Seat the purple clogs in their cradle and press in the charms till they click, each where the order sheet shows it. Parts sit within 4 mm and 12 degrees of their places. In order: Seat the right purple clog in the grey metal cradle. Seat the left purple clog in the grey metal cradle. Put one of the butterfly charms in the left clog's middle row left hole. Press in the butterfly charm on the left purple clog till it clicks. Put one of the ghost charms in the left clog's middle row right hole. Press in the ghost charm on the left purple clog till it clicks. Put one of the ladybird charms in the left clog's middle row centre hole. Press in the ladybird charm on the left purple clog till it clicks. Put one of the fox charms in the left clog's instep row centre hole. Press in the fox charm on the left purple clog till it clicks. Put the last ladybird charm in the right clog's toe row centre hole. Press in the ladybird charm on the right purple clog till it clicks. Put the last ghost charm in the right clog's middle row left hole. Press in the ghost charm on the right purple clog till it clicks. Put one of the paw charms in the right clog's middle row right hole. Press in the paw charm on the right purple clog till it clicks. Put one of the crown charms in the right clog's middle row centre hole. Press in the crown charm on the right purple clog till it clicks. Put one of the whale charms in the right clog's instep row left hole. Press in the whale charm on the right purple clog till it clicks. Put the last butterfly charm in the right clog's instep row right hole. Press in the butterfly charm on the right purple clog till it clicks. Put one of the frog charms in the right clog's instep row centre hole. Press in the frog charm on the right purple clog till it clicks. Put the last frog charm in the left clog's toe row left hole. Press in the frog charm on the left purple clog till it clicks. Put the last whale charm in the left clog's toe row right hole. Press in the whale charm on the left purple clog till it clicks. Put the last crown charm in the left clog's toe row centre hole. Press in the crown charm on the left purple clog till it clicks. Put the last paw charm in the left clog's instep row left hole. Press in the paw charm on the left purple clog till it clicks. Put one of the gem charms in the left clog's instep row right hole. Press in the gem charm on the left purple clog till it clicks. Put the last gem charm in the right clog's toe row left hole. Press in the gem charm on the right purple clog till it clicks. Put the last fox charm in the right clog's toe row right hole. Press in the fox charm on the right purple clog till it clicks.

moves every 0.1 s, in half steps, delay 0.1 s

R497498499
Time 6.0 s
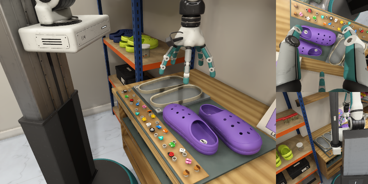C529 R541565407500600500523500597158t500410647i585472647m553573647r447573647l415472647e477424421

Ri502499499l498499499
Ri510497495l490497495
Ri519494489l481494489
Ri518494489l482494489
Ri516495489l484495489
Ri512496491l488496491
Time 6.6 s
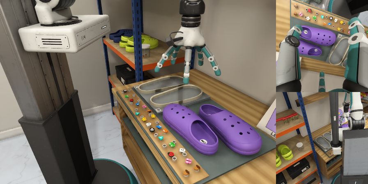C529 R541565407500600500523500597158t500410647i603466637m553573647r447573647l397466637e477424421

hold
hold
hold
R496504498
R496514498e502516499
R497530499e500532500
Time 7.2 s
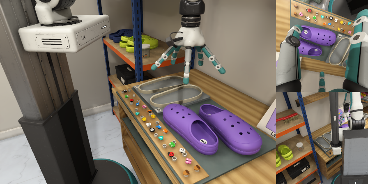C529 R541565407500600500523500597158t500410647i613463629m553573647r447573647l387463629e477424421

R497544499e502544499
R499548498e506548499
R499546498e504546500
R497542499e502544499
R496540498e500542500
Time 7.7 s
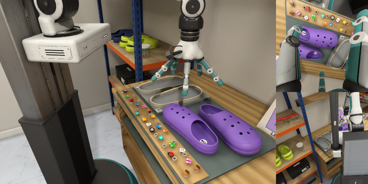C529 R541577407500600500523500597158t500410647i613463629m553573647r447573647l387463629e478435421

R496538498e500542500
R497538499e500540500
R497536499e500540500
R497530499e496536500
R497516499e492526503
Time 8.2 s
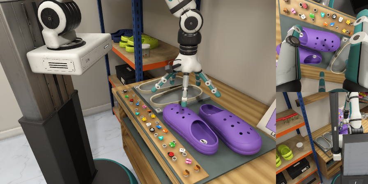C529 R541589407500600500523500597158t500410647i613463629m553573647r447573647l387463629e478448421

hold
hold
hold
hold
hold
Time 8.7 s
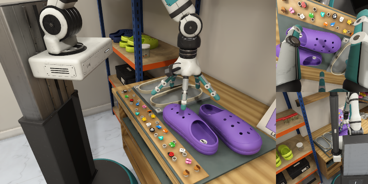C529 R541590407500600500523500597158t500410647i613463629m553573647r447573647l387463629e477450421

B500499504
B498498513
B496495525
R496498498 B494493538
B493490549
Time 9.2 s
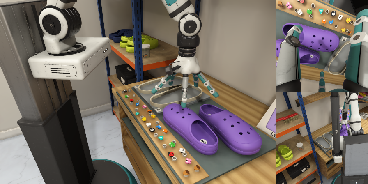C529 R541590413500600500518500598158t500410647i613463629m553573647r447573647l387463629e477450423

B492489559
B492487566
B491486572
B490485575
B490486576
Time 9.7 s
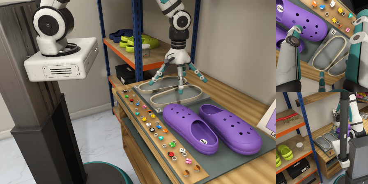C529 R536590441500600500491500600158t500410647i613463629m553573647r447573647l387463629e471450434

B491486575
B491486571
B491487565
B492489557
B494491547
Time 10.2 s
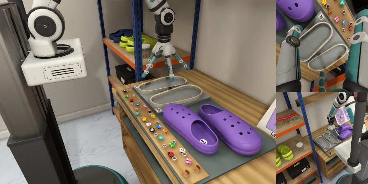C529 R526590463500600500468500595158t500410647i613463629m553573647r447573647l387463629e465450441

B496493536
B497496524
B498498511
hold
hold
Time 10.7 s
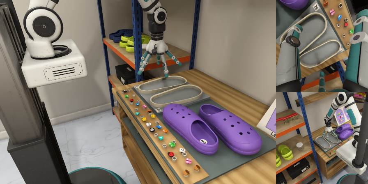C529 R520590472500600500459500591158t500410647i613463629m553573647r447573647l387463629e461450444

R503500486500504500500t500501500m499499500r501499500
R507502473500512500500t500505500m497496500r503496500
R515504451500524500500t500508500m496494500r504494500
R523506434500536500500t500510500
R528510422500550500500t500503500m498497500r502497500
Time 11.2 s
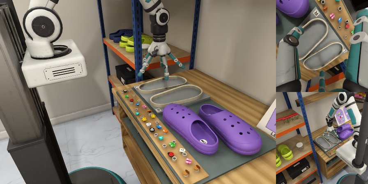C529 R523591465500600500471500596151t500417647i613463629m549568647r451568647l387463629e463450442

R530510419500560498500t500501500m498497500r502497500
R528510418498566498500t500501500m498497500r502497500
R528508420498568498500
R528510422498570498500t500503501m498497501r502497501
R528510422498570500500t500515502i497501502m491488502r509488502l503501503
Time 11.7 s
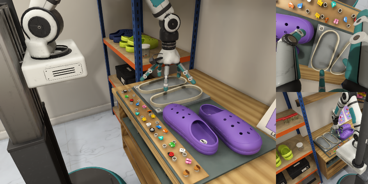C529 R532595441500600499536501593141t500421647i613463629m546563647r454563647l387463629e469452432

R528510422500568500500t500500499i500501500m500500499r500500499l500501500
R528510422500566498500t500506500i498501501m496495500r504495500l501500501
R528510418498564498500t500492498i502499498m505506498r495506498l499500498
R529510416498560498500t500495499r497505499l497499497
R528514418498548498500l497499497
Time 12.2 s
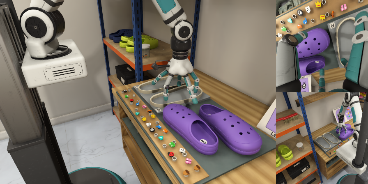C529 R540598422500600499580500559133t500425647i611464630m544560647r456560647l390464631e474456424

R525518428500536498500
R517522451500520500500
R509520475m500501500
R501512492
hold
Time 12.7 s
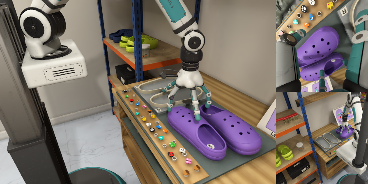C529 R545603408500600499592500540141t500421646i613463629m546563646r454563647l388464630e480461416

R498498500
hold
Rt500502500m499498500r501498500l499500499
R503494494t500505501i499500501m497497501r502497501
R507490487t500513502i497501503m493491502r506491502l501500501
R517488476t500501500i500501500m499498500r501499500l498499498
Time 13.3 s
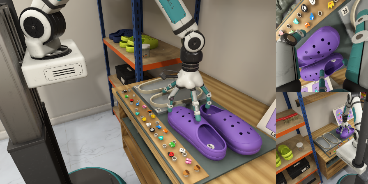C529 R546603408500600499592500540135t500425647i612463629m545562647r456561647l389464631e480462416

R523490468t500506501i498501502m496494501r504494501l500500499
R517500476t500494499i502500499m503504499r497504499l498499498
R505512488l498499498
R500510498i501499499m503504499r497504499
hold
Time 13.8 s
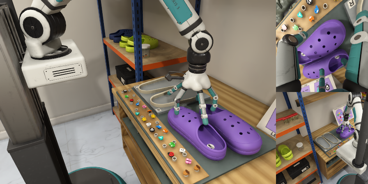C529 R550603402500600499592500540132t500426647i613464629m543560647r457560647l389464631e482464413

hold
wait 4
R496496502
hold
hold
hold
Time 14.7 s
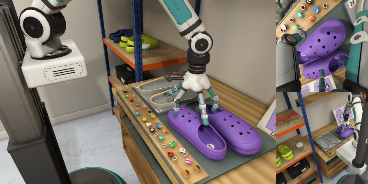C529 R549603403500600499592500540135t500424647i612463629m544561647r455561647l387463629e482464413

R498508500
R498522500
R498540500
R498556500
R498558500
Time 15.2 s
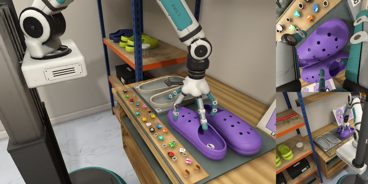C529 R550609403500600499592500540135t500424647i612463629m545561647r455561647l387463629e484467413

R498550500
R498534500
R498522500
R496510500
hold
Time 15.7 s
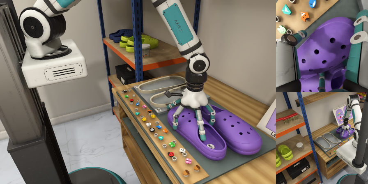C529 R549620403500600499592500540135t500424647i612463629m545561647r455561647l387463629e490475412

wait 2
Rt500505500m498497500r501498500
Rt500508500m496494500r504495500
Rt500511500m494492500r505492500
Rt500509500m494491500r506491500
Rm493491500r507491500
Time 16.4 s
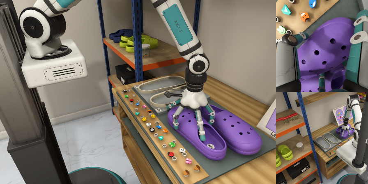C529 R549620402500600499592500540123t500432647i612463629m541556647r459557647l387463629e490475412

Rt500493500m500501500r507491500
Rt500497500m498498500r501499500
Rt500507500i496501503m495493500r503496500l503501503
Rt500516500i494502505m491487500r507491500l506502505
Rt500516500i494502505m491488500r508489499l508503507
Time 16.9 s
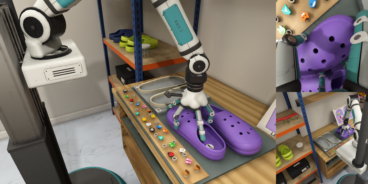C529 R549620402500600499592500540113t500432647i611463630m537552647r464550647l387463629e490475412

R498490500t500519499i494502505m489484499r511484498
R498476500t500520498i494502505m490484498l506502505
R500454504500506498500i494502505l506502505
R499430514500514500500l506502504
R501424532500526500500i494502505l503501502
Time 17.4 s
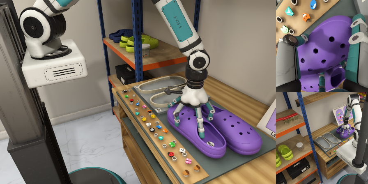C529 R549616403501600499592500538109t500434647i607465634m535550647r464549647l397467638e488472413

R503438555500540500500
R505462571500552500500
R506482575500558500500i492503506
R505494573500560500500
R505498571502562500500
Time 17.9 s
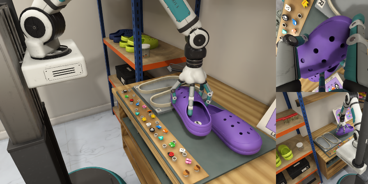C529 R551602420500600498600500494109t500434647i607465635m535551647r464549647l402468641e483464423

R503500571502564500500i494502505
R503500569500562500500
R503500569500562500500
R505500571502562500500
R504502575502560500500i492503506m492484498
